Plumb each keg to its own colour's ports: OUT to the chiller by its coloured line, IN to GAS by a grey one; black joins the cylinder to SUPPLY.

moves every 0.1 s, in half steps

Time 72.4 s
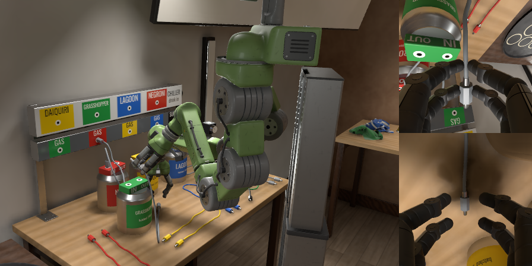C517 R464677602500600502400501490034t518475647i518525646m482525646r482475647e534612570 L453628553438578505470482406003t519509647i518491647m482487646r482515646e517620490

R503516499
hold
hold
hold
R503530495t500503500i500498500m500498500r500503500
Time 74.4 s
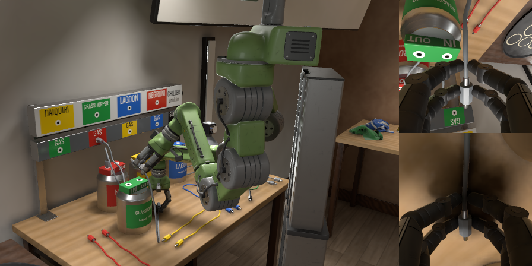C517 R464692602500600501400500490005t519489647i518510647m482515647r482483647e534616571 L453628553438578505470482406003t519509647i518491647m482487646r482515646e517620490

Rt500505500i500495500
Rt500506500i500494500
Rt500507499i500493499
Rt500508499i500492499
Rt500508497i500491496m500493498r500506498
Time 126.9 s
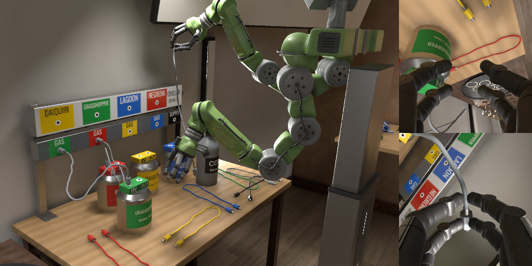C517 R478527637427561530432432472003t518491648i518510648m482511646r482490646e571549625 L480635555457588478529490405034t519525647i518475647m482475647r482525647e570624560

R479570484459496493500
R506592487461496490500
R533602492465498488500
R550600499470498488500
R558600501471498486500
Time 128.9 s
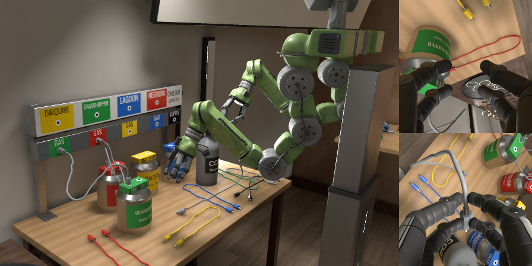C517 R535602625456583467411454503003t518491648i518510648m482511646r482490646e622598638 L480635555457588478529491405034t519525647i518475647m482475647r482525647e570624560

R548602499495492471500
R527612510489500465500e505524503 Le500498500
R516614512486506463500
R513612513486510465500
R510602511486512470500
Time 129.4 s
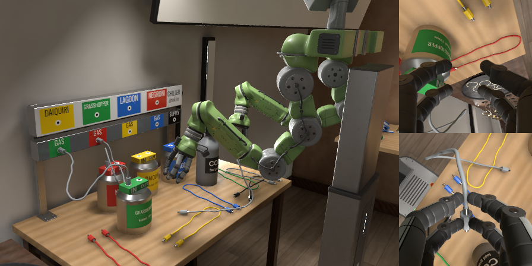C517 R543632626482589459402483506003t518491648i518510648m482511646r482490646e625604639 L480636555457588478529490405034t519525647i518475647m482475647r482525647e570624560

R507586511489510476500
R505560508493508484500
R504536505496504491500
R502516504500502496500
hold
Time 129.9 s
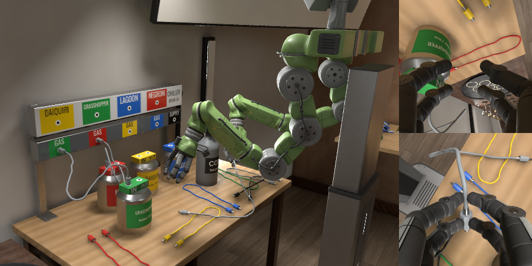C517 R544647628493589454401498513003t518491648i518510648m482511646r482490646e623606640 L480635555457588478529490405034t519525647i518475647m482475647r482525647e570624560

hold
hold
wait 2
R501498498
R499500497
R501500498
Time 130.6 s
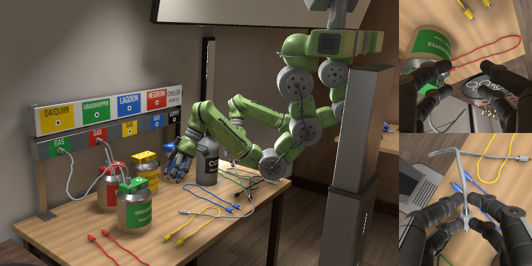C517 R544647628492589454401498513003t518491648i518510648m482511646r482490646e622606640 L480635555457588478529490405034t519525647i518475647m482475647r482525647e570624560

hold
hold
R500506507504500500500
R495516516513502501500
R490536531525502502500
R486556545537502502500
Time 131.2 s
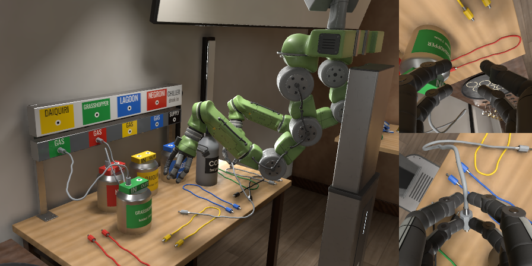C517 R542651632492593463401496513003t518491648i518510648m482511646r482490646e622608640 L480635555457588478529490405034t519525647i518475647m482475647r482525647e570624560

R483576553542504498500
R484594556540504492500
R485602554535504489500
R489606547531502489500
R494600532521502492500
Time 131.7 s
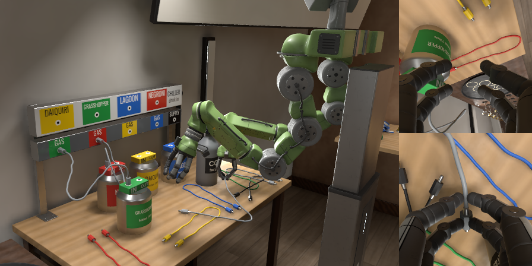C517 R538676647499600495401500515003t518491648i518510648m482511646r482490646e615615639 L480635555457588478529490405034t519525647i518475647m482475647r482525647e570624560

R499588516511500497500
R504564505
R504540500
R503518499
Rr500511495
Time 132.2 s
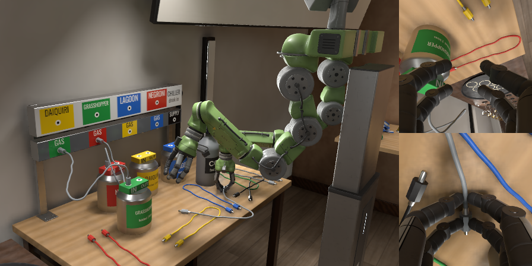C517 R537690648500600500401500515003t518491648i518510648m482511646r482489646e613618639 L480635554457588478529491405034t519525647i518475647m482475647r482525647e570624560

R505510503500500500500
hold
hold
R506508501
hold
hold
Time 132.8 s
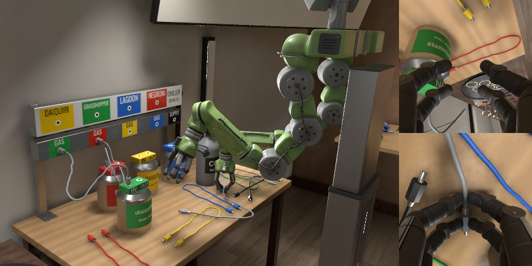C517 R537690648500600501401499515003t518491648i518510648m482510645r482489645e613618639 L480635554457588478529491405034t519525647i518475647m482475647r482525647e570624560

L502498504
hold
hold
hold
R502500501500500500500
hold
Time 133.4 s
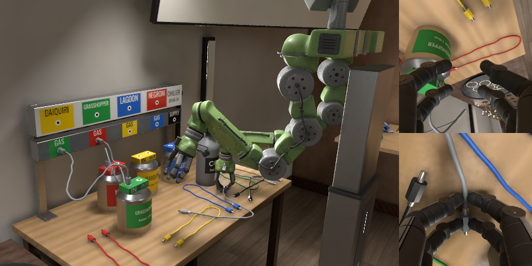C517 R537690648500600502401499515003t518491648i518510648m482511645r482489645e613618639 L480635555457588478529491405034t519525647i518475647m482475647r482525647e570624560

hold
hold
hold
R503498499500500500500
hold
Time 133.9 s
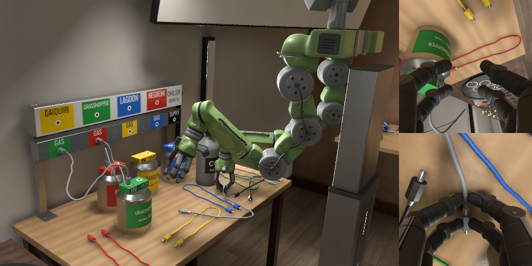C517 R537689649500600502401499515003t518491648i518510648m482511646r482489645e613618639 L480635555457588478529491405034t519525647i518475647m482475647r482525647e570624560

hold
hold
Rm500489495r500511496
Rt500508496i500488494m500493497r500507498
Rt500497498i500500497m500502499r500498500
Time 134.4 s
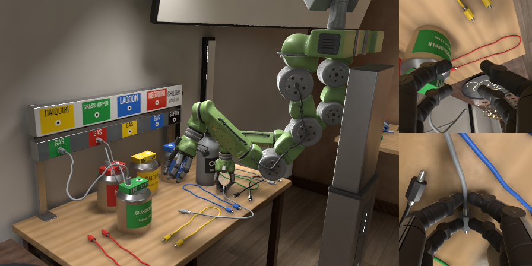C517 R537689649500600502401499515003t518491648i518510648m482511646r482490646e613618639 L480635555457588478529490405034t519525647i518475647m482475647r482525647e570624560

Rt500489499i500510499m500509501r500491501
Rt500488499i500512499m500511501r500489501
hold
Rt500497500i500505500m500504500
Rm500501500
Rt500497500i500503500m500503500r500497500
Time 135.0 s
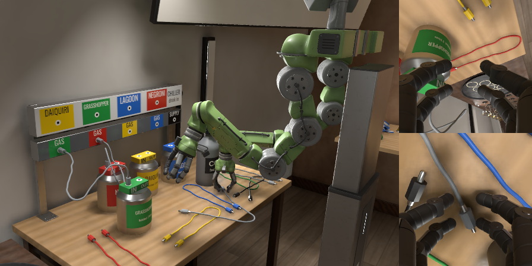C517 R537689649500600502401500515026t518479647i518521646m482521646r482479646e613618639 L480635555457588478529490405034t519525647i518475647m482475647r482525647e570624560

R504492500497500501500t500496500i500504500m500504500r500496500
R506482501
R506470501
R506464501
R502466501
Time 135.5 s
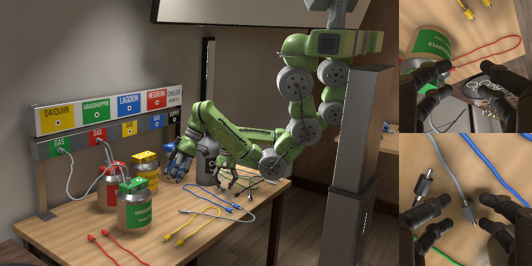C517 R537685649499600501401499515034t518475647i518525646m482525646r482475647e614617639 L480635555457588478529490405034t519525647i518475647m482475647r482525647e570624560

R502478501
R503490499
R502496501
hold
hold
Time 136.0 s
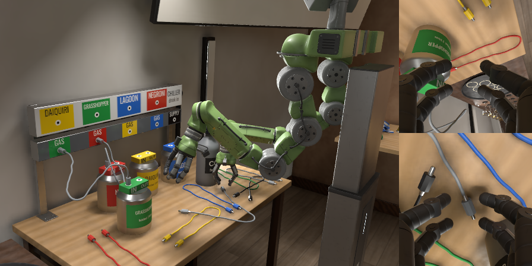C517 R537681649500600501401499515034t518475647i518525646m482525646r482475647e614616639 L480635555457588478529490405034t519525647i518475647m482475647r482525647e570624560

R504504498500482500500t500502500i500499500m500499500r500502500
R503508495500464500500i500498500m500498500
R503512495500460500500t500507498i500490497m500490497r500510497
R502516497501466498500t500502500i500497500m500497500r500502500
R502518497500474500500t500505499i500494499m500494499r500507499
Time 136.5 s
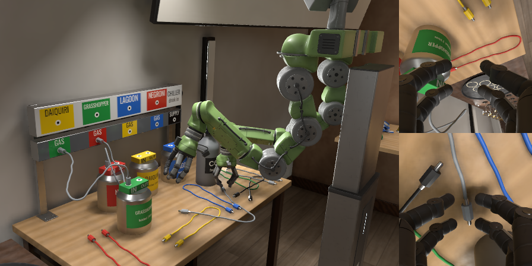C517 R538684648500600501401500489023t518480646i518519645m482519645r482481645e614617639 L480635555457588478529490405034t519525647i518475647m482475647r482525647e570624560

R501518498500484500500t500499501i500503502m500502502r500498502
R504526500500492500500r500498501
R503532499i500503501
R503530499r500498500
R502522501t500502500i500497500m500497500r500503500
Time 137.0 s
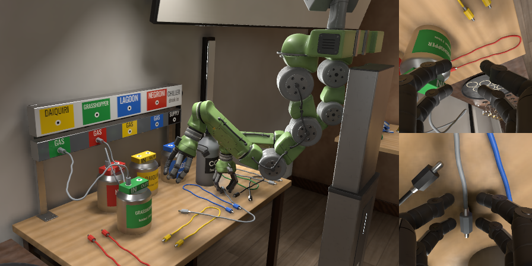C517 R538690648501600501402501481026t518479646i518521647m482521647r482479647e613619639 L480635555457588478529490405034t519525647i518475647m482475647r482525647e570624560

Rt500505500i500495500m500495500r500505500
R503504499i500495500m500494500r500505500
Rt500505500i500495500m500495500r500505500
Rt500505500i500495500m500495500r500505500
Rt500505500i500495500m500499500r500501500
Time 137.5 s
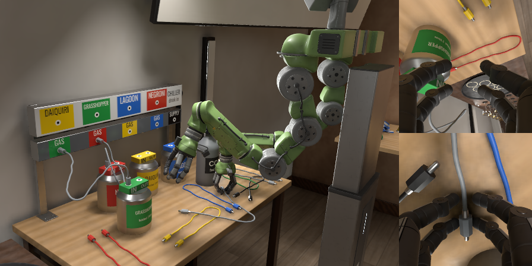C517 R537692648500600501402500481013t518486646i518515647m482516647r482484647e613619639 L480635555457588478529490405034t519525647i518475647m482475647r482525647e570624560

Rt500505500i500495500
Rt500505500i500495500
Rt500505500i500495500
Rt500505500i500495500
Rt500506500i500494500
